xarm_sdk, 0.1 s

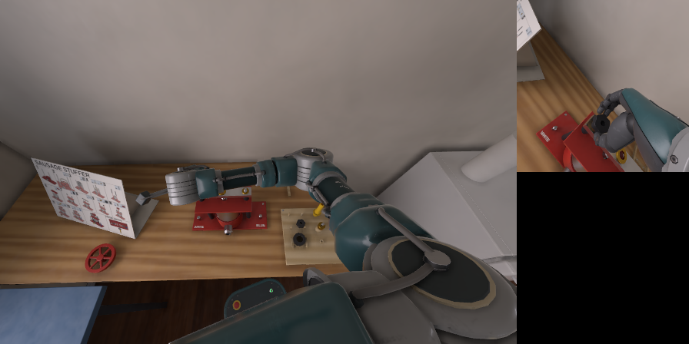R 487 80 274, 3 -2 -100, 100 1 3, 35, tips 10 20 123, 24 68 124, 7 72 125, -10 43 56, -22 42 51. Base. Camera 121 -24 839, 53 -19 -83, -33 -94 0
arm.set_servo_cartesian([487.0, 80.4, 274.3, 178.1, 1.0, 90.3])
arm.set_gripper_position(313)
arm.move_thumb(10.5, 20.0, 123.5)
arm.move_index(24.4, 68.5, 124.1)
arm.move_middle(6.6, 72.1, 125.1)
arm.move_ring(-10.0, 43.3, 55.6)
arm.move_little(-22.0, 42.1, 50.8)
base.move(0.0, 0.0, 0.0)

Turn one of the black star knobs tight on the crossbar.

arm.set_servo_cartesian([487.2, 77.7, 273.5, 178.2, 1.1, 116.2])
arm.set_gripper_position(417)
arm.move_thumb(13.9, 14.2, 124.0)
arm.move_index(23.9, 76.3, 125.2)
arm.move_middle(6.6, 77.4, 125.1)
arm.move_ring(-10.0, 40.8, 60.2)
arm.move_little(-21.6, 40.0, 54.3)
base.move(-0.1, 0.1, 0.0)
